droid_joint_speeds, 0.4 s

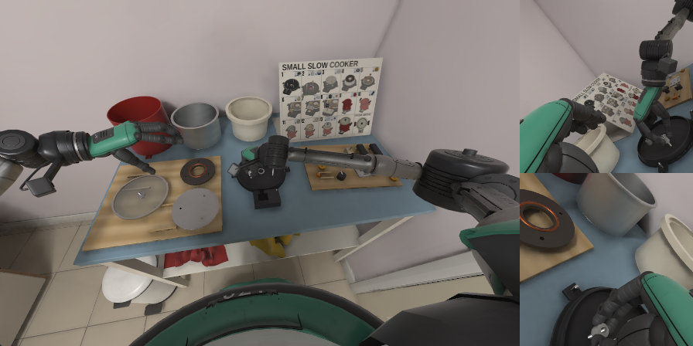R joints 61 41 -81 111 30 -63 58, 476 -45 43, 5 2 -100, 94 34 5, 6, tips 16 36 124, 24 57 125, 7 58 125, -10 42 56, -22 41 51. L joints 14 59 -10 109 122 -55 -63, 446 178 192, 20 -55 -81, -27 76 -59, 96, tips 15 12 123, 21 -106 124, 4 -106 125, -13 -107 122, -28 -104 102. Torso joints 315. Base. Head -9 48. Camera 102 -12 514, 61 -10 -79, -16 -99 1

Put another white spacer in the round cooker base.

[-0.04, -0.02, -0.02, -0.04, -0.05, 0.04, 0.01, 1.00, 0.000, 0.000, 0.000, 0.000, 0.000, 0.000, 0.000, 0.000, 0.000, 0.000, 0.000, 0.000, 0.000, 0.000, 0.000, 0.00, 0.00, 0.00, 0.00, 0.00, 0.00, 0.00, 0.00, 0.000, 0.000, 0.000, 0.000, 0.000, 0.000, 0.000, 0.000, 0.000, 0.000, 0.000, 0.000, 0.000, 0.000, 0.000, 0.000, 0.000, 0.000, 0.000, 0.00, 0.00]
